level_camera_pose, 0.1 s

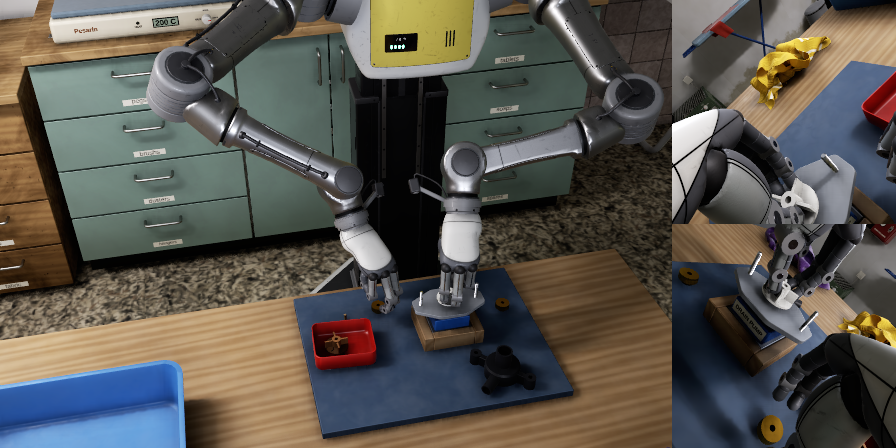R 49 1007 1129, 0 100 0, 52 0 -85, 44, tips 14 20 134, 26 80 136, 6 81 135, -11 43 71. L 175 948 1066, 0 100 0, 8 0 100, 15, tips 16 -34 134, 25 -65 135, 7 -66 134, -11 -47 60. Base. Camera 1061, -2 59 80, 100 3 0
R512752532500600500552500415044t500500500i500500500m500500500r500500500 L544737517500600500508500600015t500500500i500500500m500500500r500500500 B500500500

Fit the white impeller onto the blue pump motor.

R512756532500600500552500415026t502510500i500489499m500489500 L544741517500600500508500600001t502472489i498513495m499513494
